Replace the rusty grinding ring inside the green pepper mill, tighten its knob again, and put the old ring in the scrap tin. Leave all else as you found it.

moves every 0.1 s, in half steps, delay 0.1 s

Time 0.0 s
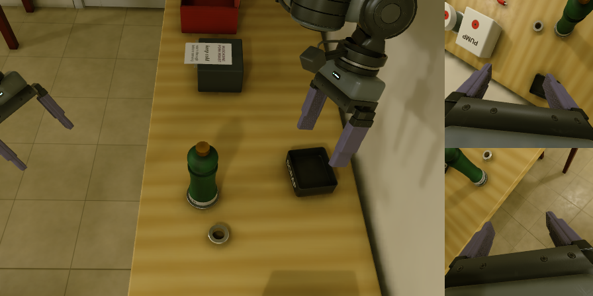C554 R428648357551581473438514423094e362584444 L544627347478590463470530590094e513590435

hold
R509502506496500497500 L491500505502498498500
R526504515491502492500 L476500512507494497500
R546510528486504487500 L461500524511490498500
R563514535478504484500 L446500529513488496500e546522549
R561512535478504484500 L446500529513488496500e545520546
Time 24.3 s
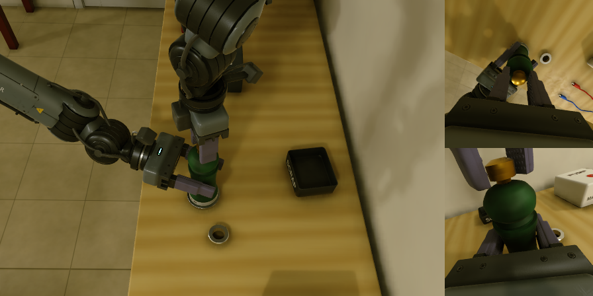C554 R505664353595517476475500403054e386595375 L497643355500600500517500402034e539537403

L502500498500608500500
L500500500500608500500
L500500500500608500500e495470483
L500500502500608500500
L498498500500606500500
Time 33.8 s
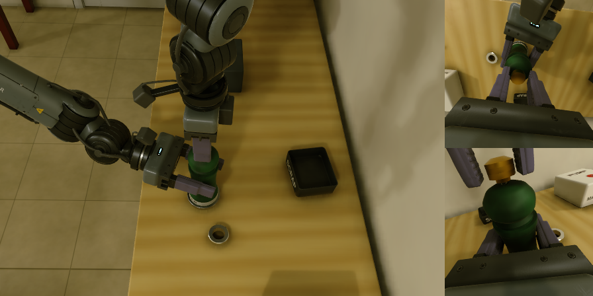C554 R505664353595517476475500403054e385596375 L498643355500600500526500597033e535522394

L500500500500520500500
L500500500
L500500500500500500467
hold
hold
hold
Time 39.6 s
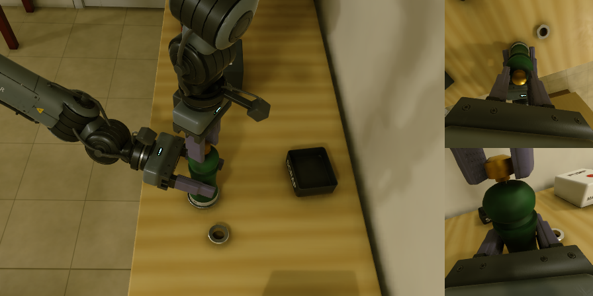C554 R505664353595517476475500403054e386595376 L498643355500600500432500427034e538530399

L500500500500608500500
L500500500500608500500e494486489
L500500502500606500500e502504502
L500500500500606500500e500500500
L500500500500608500500e500500500
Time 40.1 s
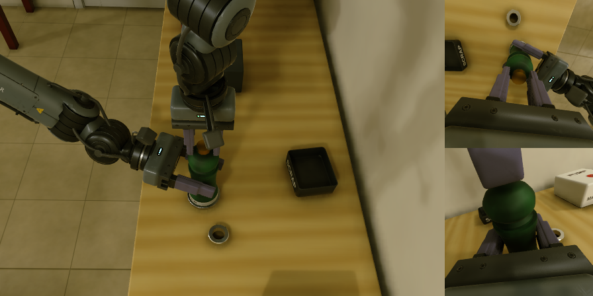C554 R505664353595517476475500403054e386595375 L498643355500600500402500520034e536526397

L500500500500608500500
L500500502500608500500e500498500
L498498498500608500500e503504505
L500502502500608500500e502504502
L500500500500608502500e502502502
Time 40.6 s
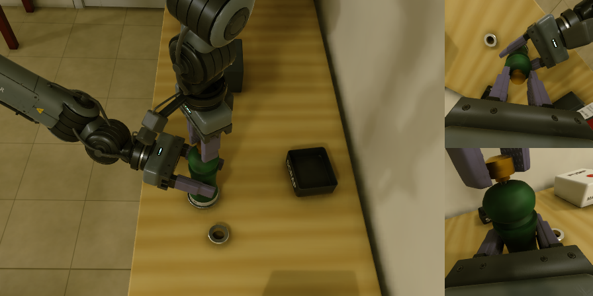C554 R505664353595517476475500403054e385596375 L498643355500600500477500597034e536526397

L500500500500608500500
L500500500500600500500
L498500500500562500500
hold
hold
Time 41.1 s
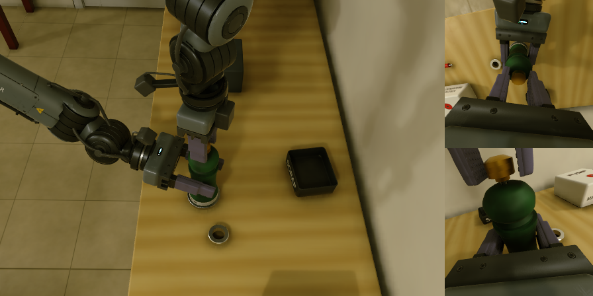C554 R505664353595517476475500403054e386595375 L498643355500600500535500594034e535523395

L500500500500500500466
hold
hold
hold
hold
hold
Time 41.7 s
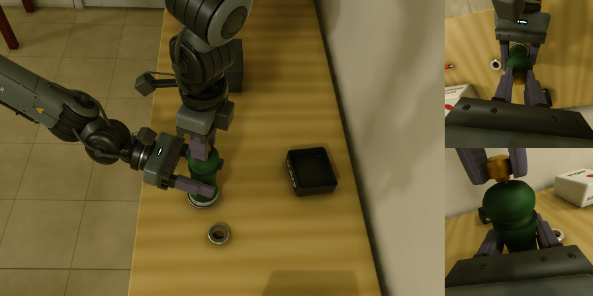C554 R505664353595517476475500403054e386595375 L498643355500600500535500594024e535523395

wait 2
L500500502500458500500
L500500502500416500500
L500500502500400500500
L500500502502400500500
L500500502502400500500
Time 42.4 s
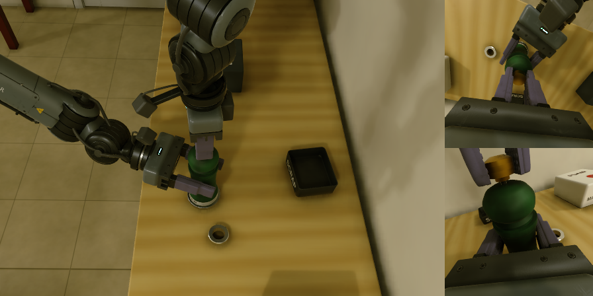C554 R505664353595517476475500403054e386595375 L498643355500600500467500594024e537529399

L500500502500400500500
L500500502500400500500
L500500502502400500500
L500500502502400500500
L500500502500400500500
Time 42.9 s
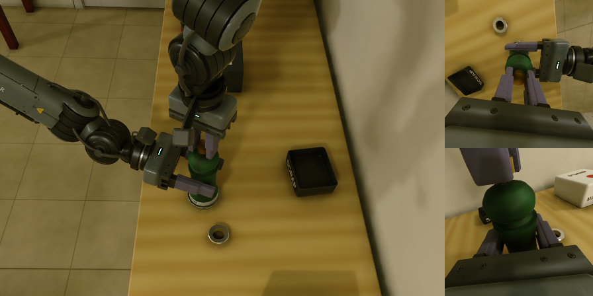C554 R505664353595517476475500403054e386595376 L498643355500600500402500518024e539537403

L500500502500400500500
L500500502500400500500
L500500500500400500500
L500500500502400500500
L500500502500400500500e499516508
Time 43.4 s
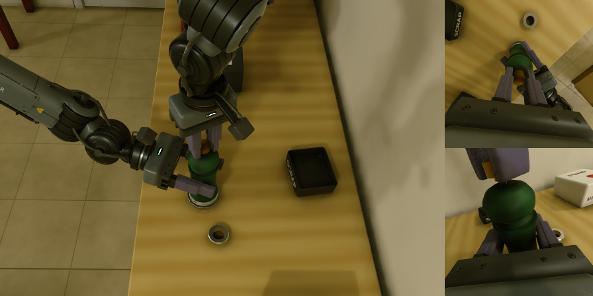C554 R505664353595517476475500403054e386595375 L498643355500600500429500430024e539544407

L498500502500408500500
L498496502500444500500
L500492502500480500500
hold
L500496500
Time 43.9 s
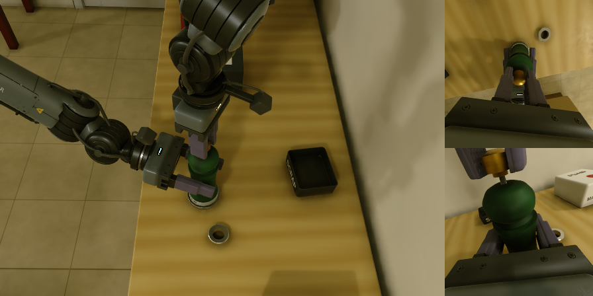C554 R505664353595517476475500403054e385596375 L498642355500600500458500409024e539545409

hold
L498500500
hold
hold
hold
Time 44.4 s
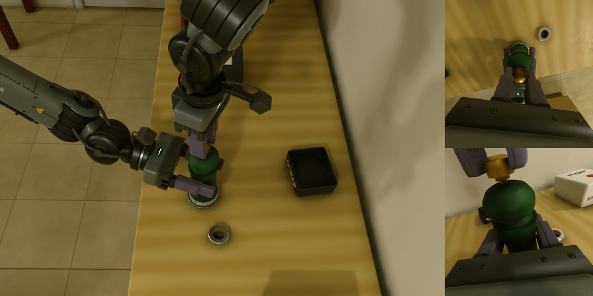C554 R505664353595517476475500403054e385596375 L497642355500600500457500410024e539545409

L502488500
L502476502e507476495
L505456509500502500500e517450495
L508442524500504500500e526438504
L516460558502510500500e537454535
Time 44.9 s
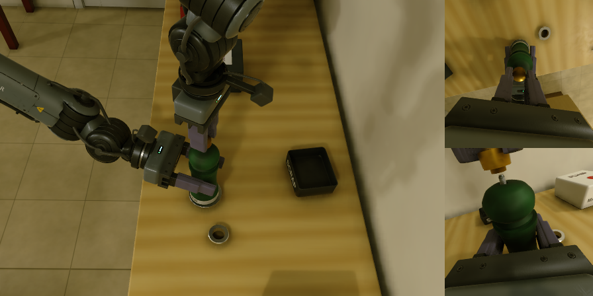C554 R505664353595517476475500403054e386595376 L498634358500600499456500410023e543537409

L521500587502516500500e538486561
L521538587500518500500e531510566
L518564572500518500500e518530560
L514582557500518500500e504544547
L512592547500516500500e498542534
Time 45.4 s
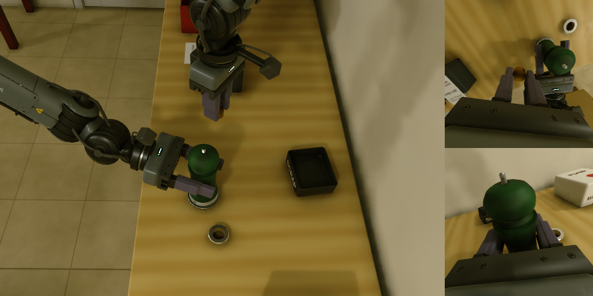C554 R505664353595518476475500403054e385595375 L504645378500600500442500419023e549541424

L511596541500516500500
L511594541500516500500
R498488502 L511594541500516500500
R498474502 L510592536498514500500
R502462500 L504582523498510502500
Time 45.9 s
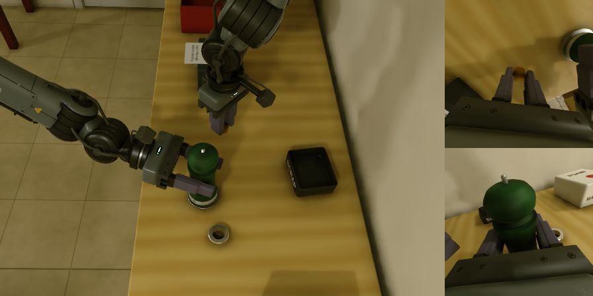C554 R504661353595518475475500403054e382596374 L507672389500600501430501428023e546552429

R502456500 L502568511
R500438500 L500546502
R500420500 L500528500
R500406500 L500514500
R498400498 L500514500500500498516
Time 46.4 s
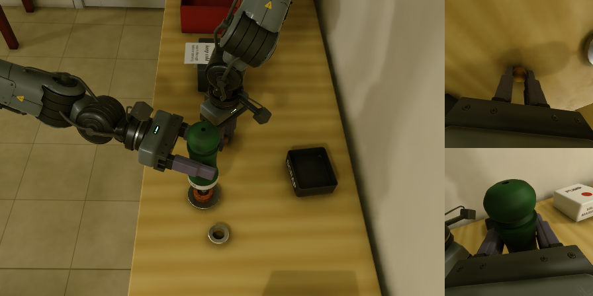C554 R505643353595518475475500403054e371596368 L507682390499600500429500430023e542557429

R498396498
R498396498 L500512500500500500500
R483404493
R462420483
R436458471
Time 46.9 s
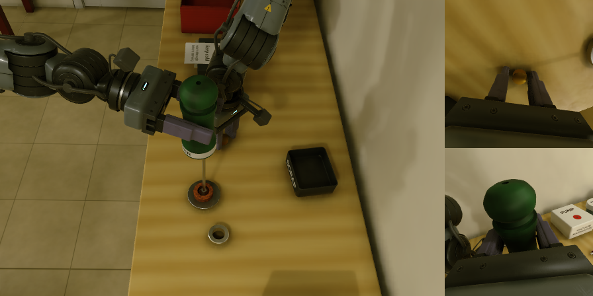C554 R499616350595518475475500403054e360593360 L507684390500600500429500430039e542559428

R419492464 L500494498
R413510463 L500478500e509484497
R419514464 L500460500498500500500
R440510471 L502444498492506497500
R461508481 L503438496485512493500
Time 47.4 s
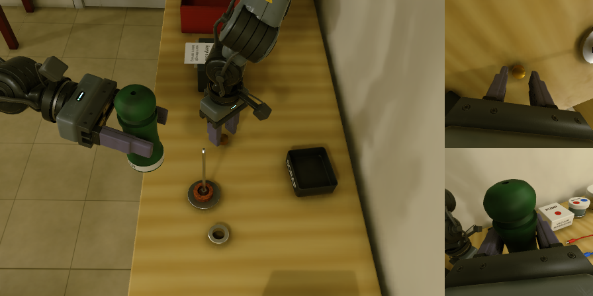C554 R478618341595517476475500403054e340586354 L507674390501600496426498432039e545553430

R481504491 L503446492479518490500
L502460490476520488503
R500500500 L497474483474522487500
L496484479473522489505
L491492472473522489500
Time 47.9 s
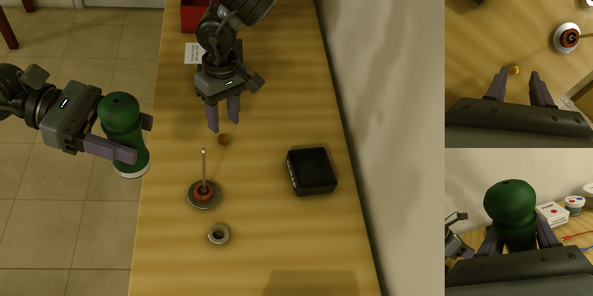C554 R477618341595517476475500403054e338585354 L507665385509595472414493449044e550548439

L487500467474522487504
L484506465474522487500e490524510
L484508463471522489504e485534514
L484510463471522489500e482538509
L483508460471522489504e479540504
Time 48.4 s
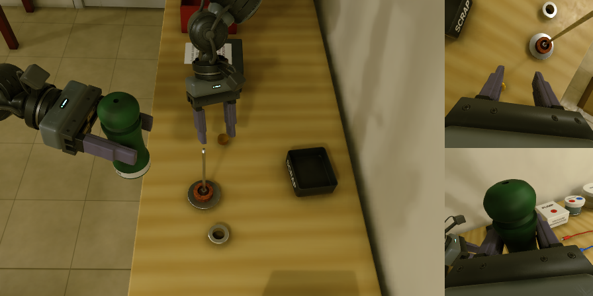C554 R477619341595517476475500403054e338585354 L503667377510585449406492468052e547554441

L483508460472522487500e475542504
L483508460472522487504e473544503
L482506462473520489500e473542505
L483506467475520490500e473538505
L488504476481516491500e478528500
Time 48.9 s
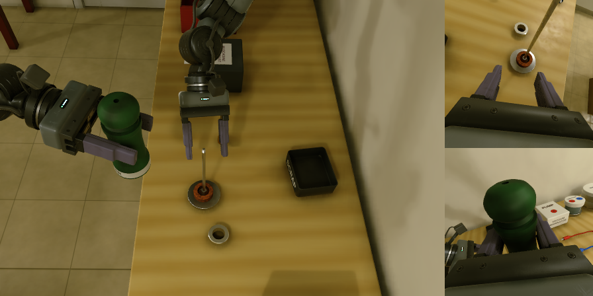C554 R477618341595517476475500403054e338585354 L498669367507569428401498489060e540565442

L491502482487510494500
hold
L498502498498502500500
hold
hold
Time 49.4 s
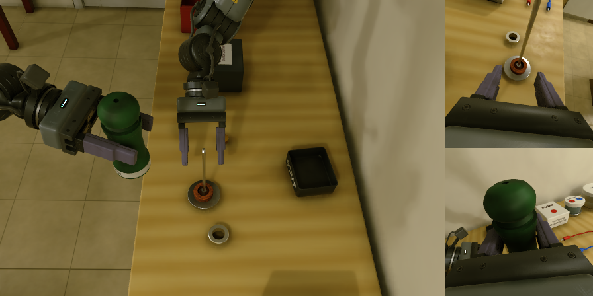C554 R477618341595517476475500403054e338585354 L497669364505564424400500494060e538567441

L502510488
L502522474
L503532458
L502536452500498500494
L503530458
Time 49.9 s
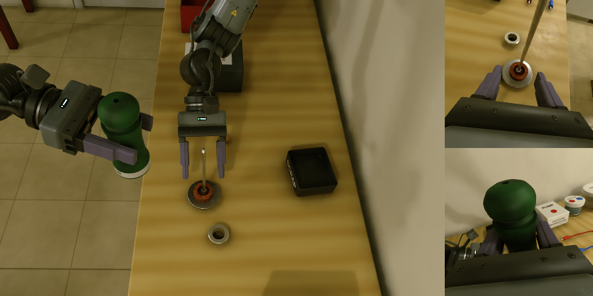C554 R477618341595517475475500403054e338585354 L498676356505564424400500493060e534572436

L503522472
L502512488
hold
L500500500
L500500500500500502460
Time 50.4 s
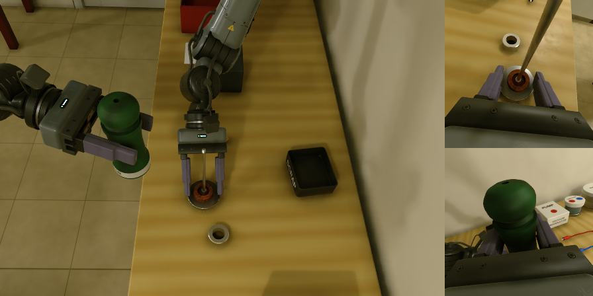C554 R477618341595517476475500403054e338585354 L498679352505564424400500493048e531573434

L500500500500500502460
L500500500500500500460
hold
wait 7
L500484500
L500464500
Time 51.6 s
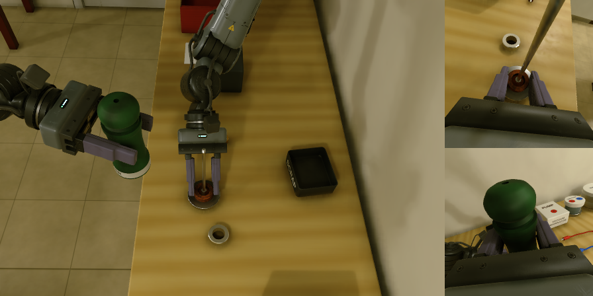C554 R477618341595517476475500403054e338585354 L498678352505564424400500493038e532573434

L502442498
L502422498
L502408500e546446514
L500400500
L500396498
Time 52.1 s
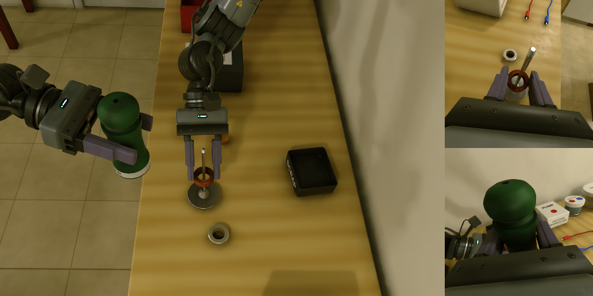C554 R477618341595517476475500403054e338585354 L498658353505565424400500493038e543560438

L500396498
L506396499
L516400501502500500500
L541416509506496501500e532432540
L566438516508492501500e528430548
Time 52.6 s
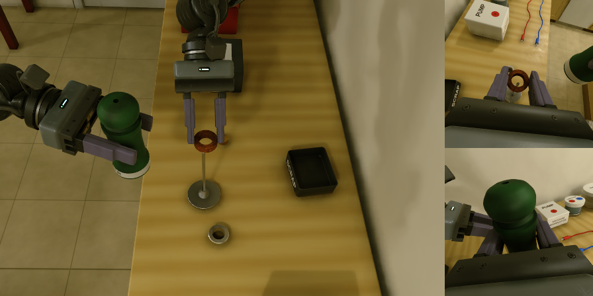C554 R477618341595517476475500403054e338585354 L502629353506566425400500492038e553544448

L586476521512490502500
L592514522513488504500
L590546522513488504500
L582564520514490502500
L578570520514490502500
